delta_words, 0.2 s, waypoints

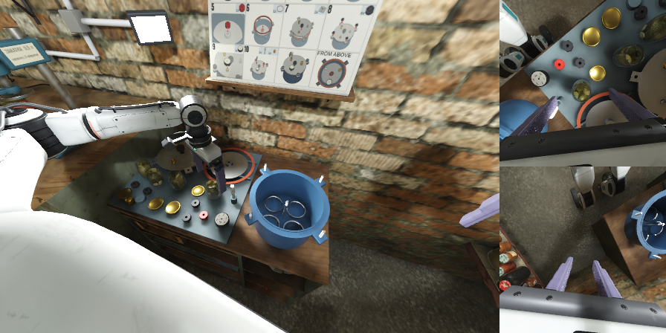R 413 280 114, 0 100 0, -56 0 83, 50. L -141 461 387, 0 100 0, -70 0 72, 128. Base. Head 25 46. Camera 567, 0 72 69, 100 0 0

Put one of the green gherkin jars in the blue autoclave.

L right 1 down 17 near 3 close 40 B500500500
